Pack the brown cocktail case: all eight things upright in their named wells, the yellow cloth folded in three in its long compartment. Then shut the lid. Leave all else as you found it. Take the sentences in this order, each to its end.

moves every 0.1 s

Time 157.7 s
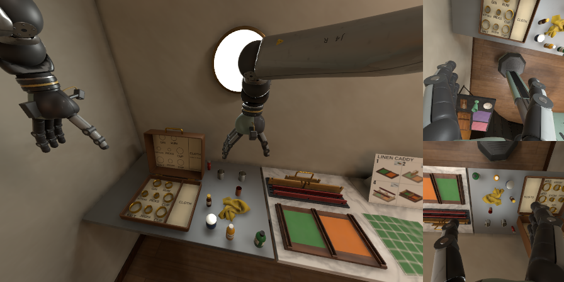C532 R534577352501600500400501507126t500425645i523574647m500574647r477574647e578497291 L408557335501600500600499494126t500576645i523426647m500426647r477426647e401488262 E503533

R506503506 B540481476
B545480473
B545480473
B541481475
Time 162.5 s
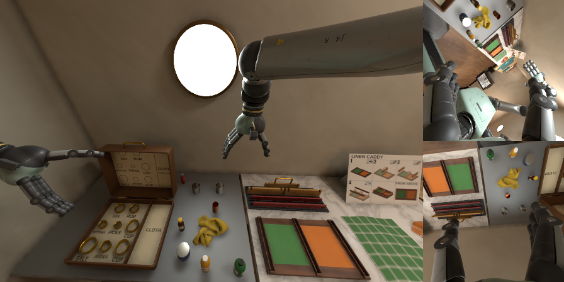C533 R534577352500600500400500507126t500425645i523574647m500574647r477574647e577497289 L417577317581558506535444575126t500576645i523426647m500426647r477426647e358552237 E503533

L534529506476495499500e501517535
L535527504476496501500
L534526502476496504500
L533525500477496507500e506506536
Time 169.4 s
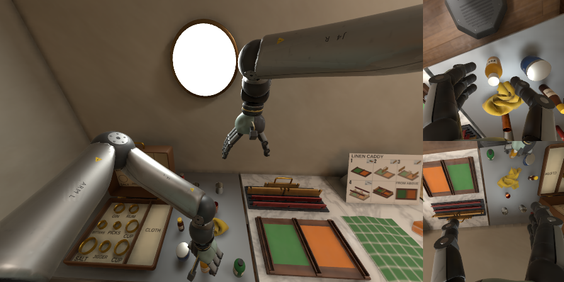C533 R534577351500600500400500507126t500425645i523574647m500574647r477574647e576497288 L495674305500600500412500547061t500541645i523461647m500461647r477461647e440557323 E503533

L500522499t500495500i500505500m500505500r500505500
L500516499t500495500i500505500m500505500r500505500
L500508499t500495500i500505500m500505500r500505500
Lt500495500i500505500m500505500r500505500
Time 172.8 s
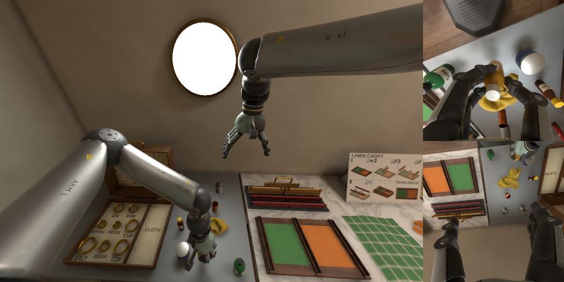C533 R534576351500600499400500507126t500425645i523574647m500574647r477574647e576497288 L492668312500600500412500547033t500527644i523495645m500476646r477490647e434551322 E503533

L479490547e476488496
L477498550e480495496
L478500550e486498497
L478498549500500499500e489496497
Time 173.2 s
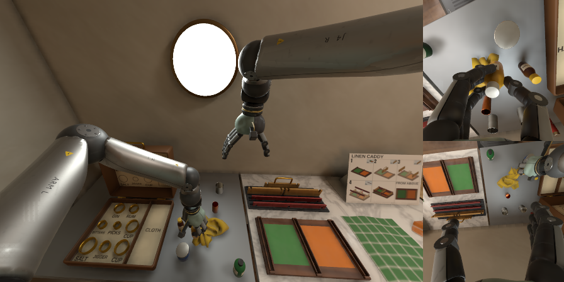C533 R534578351500600499400500507126t500425645i523574647m500574647r477574647e577497288 L483668333500600500411500546032t500526644i523495645m500476646r477490647e426549320 E503533

L478498549e489505498
L476498548i500510495r500520490e490512499
L471498545501500500500
L464499537
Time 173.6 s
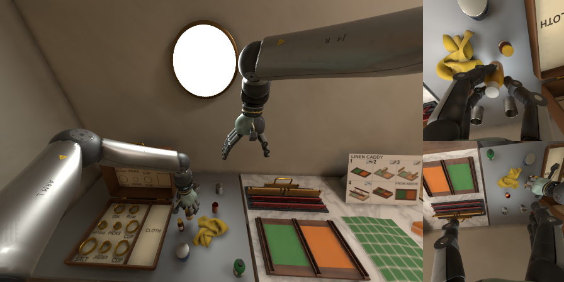C533 R534578351500600500400500507126t500425645i523574647m500574647r477574647e577497288 L473668354501600499412502547032t500526644i523495645m500476646r477490647e421552320 E503533

L457499530e483510495
L452498519
R500499498 L447499510
L445498506e469507487
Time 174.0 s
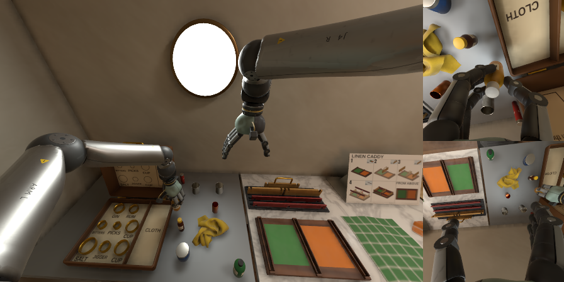C533 R534577351500600500400500507126t500425645i523574647m500574647r477574647e577497287 L452667363501600499411502547032t500526644i523495645m500476646r477490647e410553316 E503533

L446498504
L447499504500500500500e472509486
L446499504e476510486
L447499503e481505488
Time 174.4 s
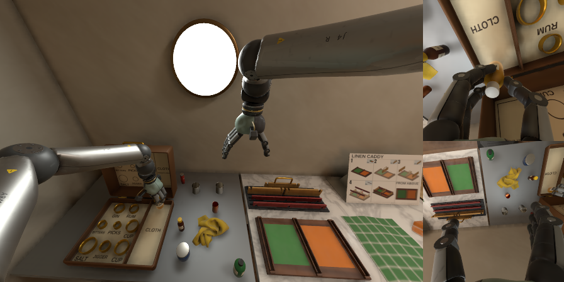C533 R534577351500600500400500507126t500425645i523574647m500574647r477574647e577497288 L431667366502600499412502547032t500526644i523495645m500476646r477490647e397556309 E503533

L447498504e484504490
L447498504500500500500e486509491
L447499504i500509495m500517494r500521489e491507494
L452501503
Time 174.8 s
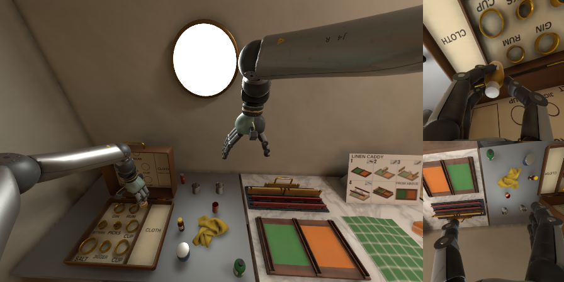C533 R534577351500600500400500507126t500425645i523574647m500574647r477574647e577497288 L405668368503600499412503547032t500526644i523495645m500476646r477490647e390559304 E503533

L459502503
L472506501e501514501
L484508500
L494505499
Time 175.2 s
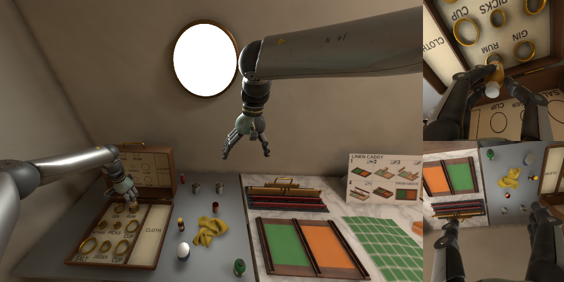C533 R534578351500600500400500507126t500425645i523574647m500574647r477574647e578497288 L392671369503600498412503546032t500526644i523495645m500476646r477490647e389563303 E503533

L499500500
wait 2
Li500508496
hold
L502498498
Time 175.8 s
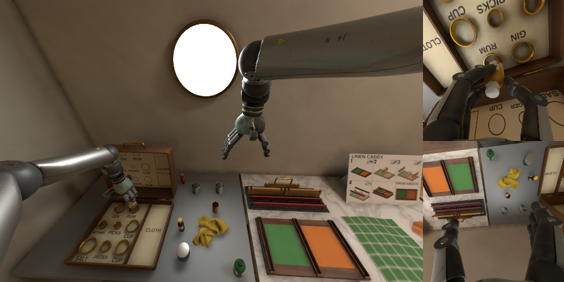C533 R534578351500600500400500507126t500425645i523574647m500574647r477574647e577497288 L391672370502600499412503547032t500526644i523495645m500476646r477490647e390563304 E503533

L503497498
hold
hold
hold
L501499497
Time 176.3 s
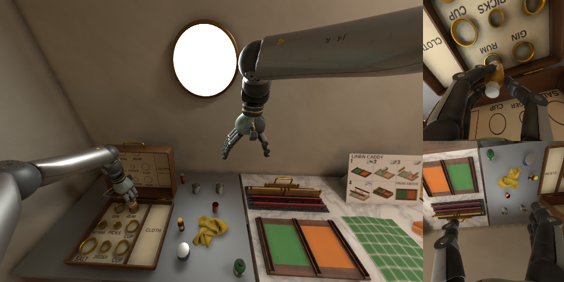C533 R534578351500600500400500507126t500425645i523574647m500574647r477574647e577497288 L392671369502600499412503546032t500526644i523495645m500476646r477490647e389563303 E503533

L502500495
L502500494500501499500
L502499493
L502500494
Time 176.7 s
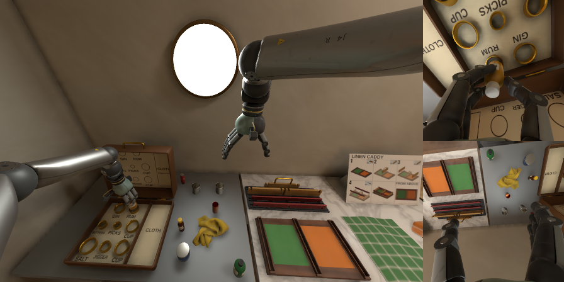C533 R534578351500600500400500507126t500425645i523574647m500574647r477574647e577497288 L392672367503600499412503547032t500526644i523495645m500476646r477490647e388563302 E503533

L502502496i500507497m500518494r500522488
L502504498
L502505498
L501504498
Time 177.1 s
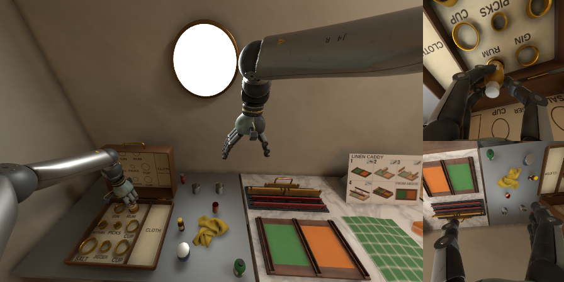C533 R534578351500600500400500507126t500425645i523574647m500574647r477574647e577497288 L392674367503600499412504547032t500526644i523495645m500476646r477490647e388564302 E503533

L501503498
L501504499
L501504499
L501504499
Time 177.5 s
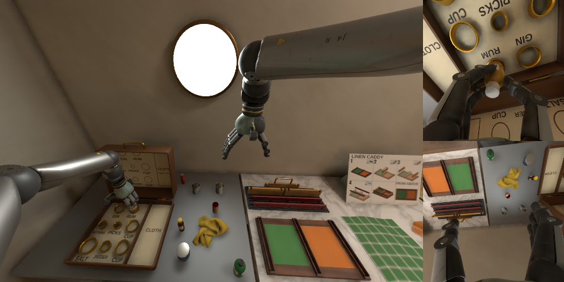C533 R534578351500600500400500507126t500425645i523574647m500574647r477574647e577497288 L392677367503600498412504547032t500526644i523495645m500476646r477490647e389566303 E503533

L501504499
L501503499
L501503498
hold
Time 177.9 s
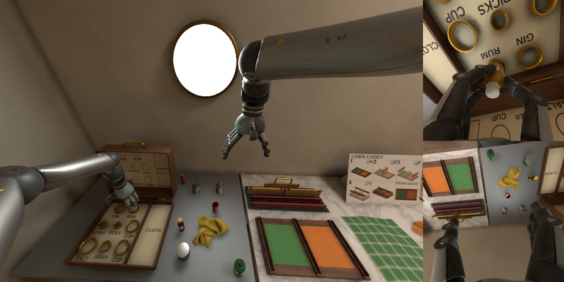C533 R534578351500600500400500507126t500425645i523574647m500574647r477574647e577497288 L392678367503600499412503547032t500527644i523495645m500476646r477490647e389567303 E503533

L501498499
Lt500470488i500506498
L501499499
hold
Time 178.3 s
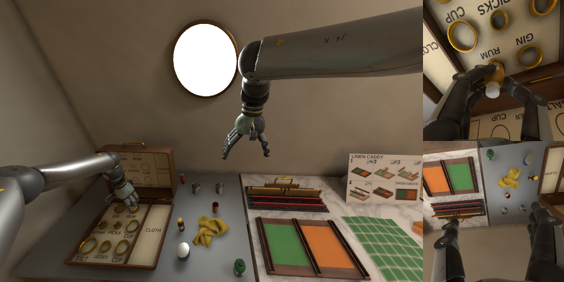C533 R534578351500600499400500507126t500425645i523574647m500574647r477574647e577497288 L392678367503600498412504547032t500527644i523495645m500476646r477490647e389567303 E503533

hold
hold
Lt500474490i500505498m500516494r500519490
Lt500489497i500502499m500507498r500508496
L502499498t500501500i500499500m500500501r500499500
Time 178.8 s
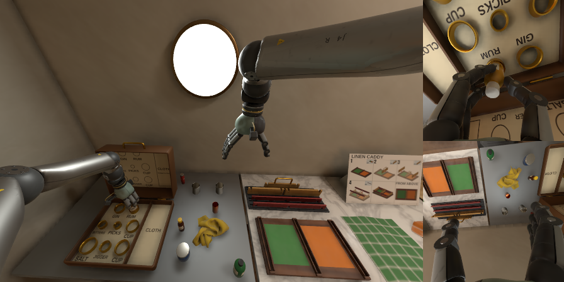C533 R534578351500600500400500507126t500425645i523574647m500574647r477574647e577497288 L392678367503600498412504547033t500527644i523495645m500476646r477490647e389567303 E503533

Lm500499500
Li500499500
Lt500500499i500498500m500499500r500499500
Lt500502500i500497501m500498500r500498500
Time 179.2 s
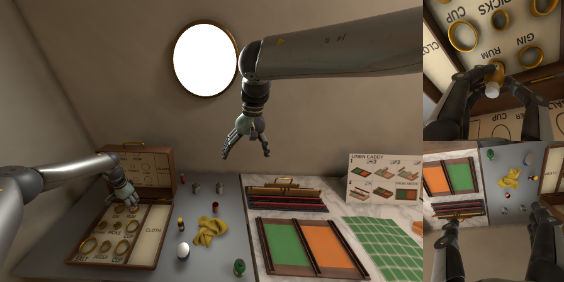C533 R534578351500600500400500507126t500425645i523574647m500574647r477574647e577497288 L393678367503600499412503547037t500529644i523494645m500474646r477488647e389566303 E503533

Lt500506500i500490501m500494500r500493499
Lt500511501i500482501m500489500r500485499
Lt500512500i500474500m500488500r500477498
L501499499t500513500i500475500m500488500r500478499
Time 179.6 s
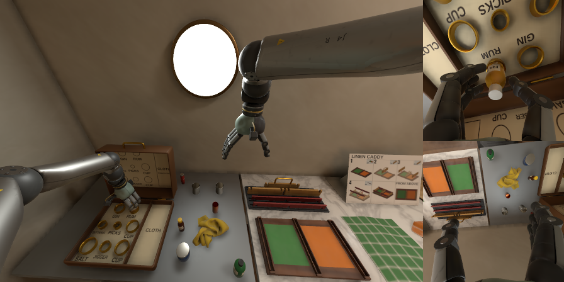C533 R534578351500600500400500507126t500425645i523574647m500574647r477574647e577497288 L393678367503600499412504547058t500539645i523475646m500464646r477471646e389567303 E503533

Lt500512500i500479500m500488500r500483500
Lt500513501i500484501m500488501r500487501
Lt500511501i500488501m500489501r500490501
Lt500507500m500494500
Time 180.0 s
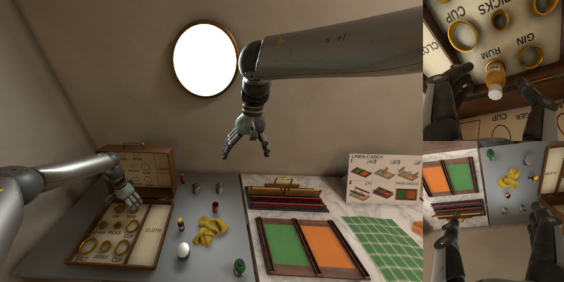C533 R534578351500600500400500507126t500425645i523574647m500574647r477574647e577497288 L393678367503600499412504547085t500552645i523455647m500450647r477455647e389567303 E503533

Lt500502500m500498500
Lm500501500
Lt500498500m500502500
L501498499t500497500m500503500
L502488498t500497500m500503500
L504475497t500497500
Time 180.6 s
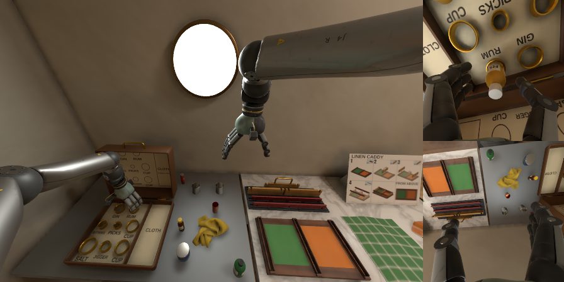C533 R534578351500600500400500507126t500425645i523574647m500574647r477574647e577497288 L393677367503600498412504547082t500551645i523453647m500451647r477453647e388566302 E503533

L514466492
L527464485
L539473480
L547486477
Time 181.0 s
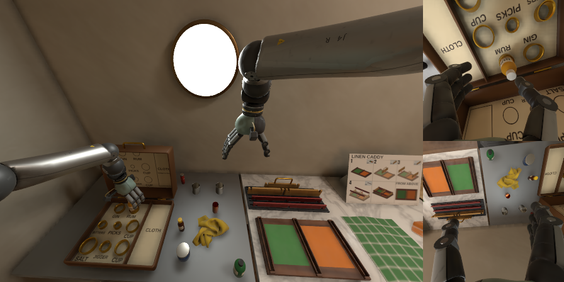C533 R534578351500600500400500507126t500425645i523574647m500574647r477574647e577497288 L403663362503600499412503547080t500550645i523453647m500452647r477453647e383558298 E503533

L550495476499499501500e503497503
L551498476e505499506
L551499476e507501508
L551499475e510502510
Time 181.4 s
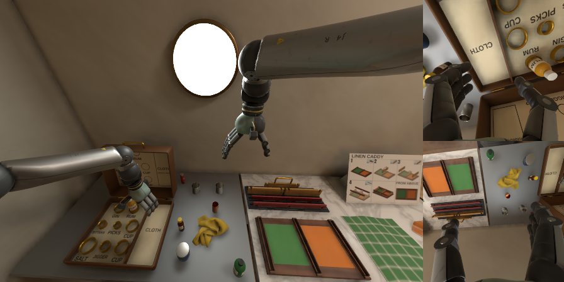C533 R534577351500600499400500507126t500425645i523574647m500574647r477574647e577497288 L424662352502600499412502547080t500550645i523453647m500452647r477453647e384557298 E503533

L551498474e512501513
L551499474e515502515
L552499475e520503517
L551500475500500500500e522504519
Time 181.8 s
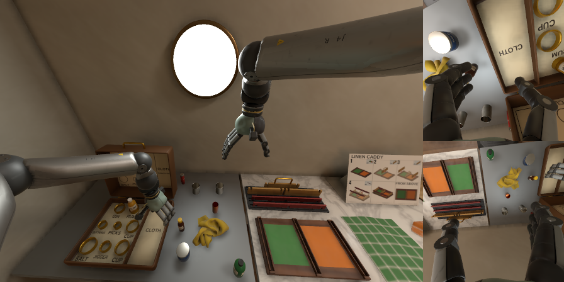C533 R534578351500600500400500507126t500425645i523574647m500574647r477574647e577497288 L443662343502600499412502547080t500550645i523453647m500452647r477453647e390559304 E503533

L550499476e526503519
L551499475
L550499475
L550499474
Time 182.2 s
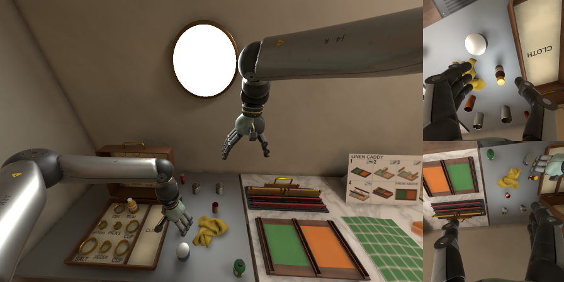C533 R534578351500600500400500507126t500425645i523574647m500574647r477574647e577497288 L467663331501600499412502547080t500550645i523453647m500452647r477453647e402561312 E503533

L551498475500500500500
L551499475500500501500e547503519
L551499475e552493518
L550499475e554492515
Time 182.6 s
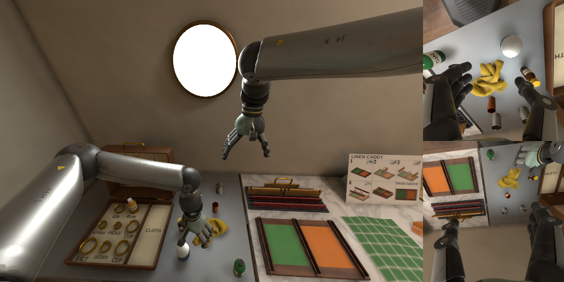C533 R534578351500600500400500507126t500425645i523574647m500574647r477574647e577497288 L489662321501600500411501547080t500550645i523453647m500452647r477453647e422560320 E503533

L549499475e551499510
L550499476500500500500e552502506
Re498502503 L549500475e556496503
L549499476e555494499
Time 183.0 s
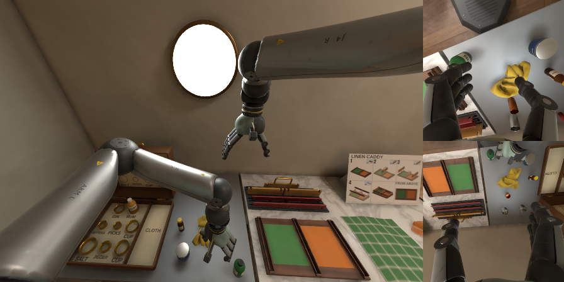C533 R534578351500600500400500507126t500425645i523574647m500574647r477574647e577497288 L510662311500600500411500546080t500550645i523453647m500452647r477453647e445560323 E503533

L546499477500500500500e550499496
L543499478
L534499482
L525499487
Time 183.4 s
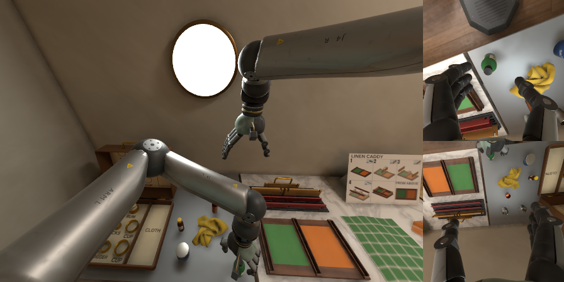C533 R534578351500600500400500507126t500425645i523574647m500574647r477574647e576497288 L528662302500600500411500546080t500550645i523453647m500452647r477453647e464560321 E503533

L513499493
L504499497
hold
hold
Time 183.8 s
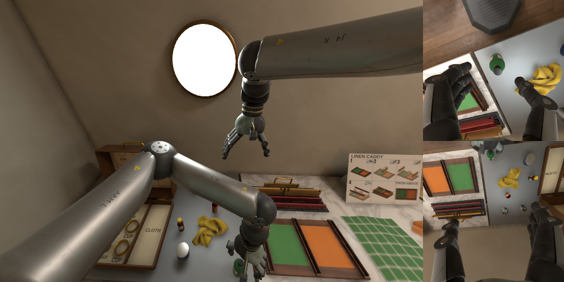C533 R534578351500600500400500507126t500425645i523574647m500574647r477574647e576497288 L532662300500600500411500546080t500550645i523453647m500452647r477453647e468561320 E503533

hold
hold
L498500499
L497500499
L497500499
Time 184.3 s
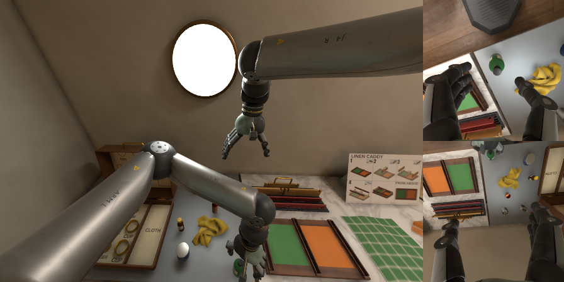C533 R534578351500600500400500507126t500425645i523574647m500574647r477574647e576497288 L532662300500600500411500546080t500550645i523453647m500452647r477453647e468561320 E503533

hold
hold
L499501499t500501500m500499500
L498508501t500497500i500503500m500503500r500503500
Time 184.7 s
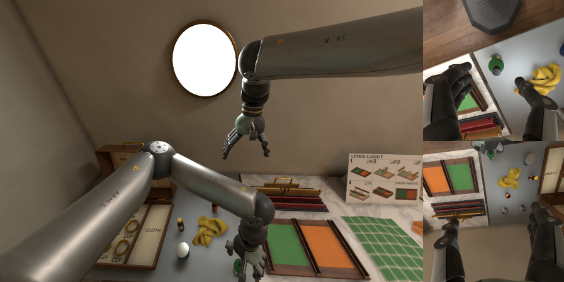C533 R534578351500600500400500507126t500425645i523574647m500574647r477574647e576497288 L531662300500600500411500546080t500550645i523453647m500452647r477453647e468561320 E503533

L496517503t500496500i500504500m500504500r500504500
L496523502t500495500i500504500r500504500
L497527501501500500500i500505500m500504500r500505500
L499527500t500497500i500505500m500505500r500505500
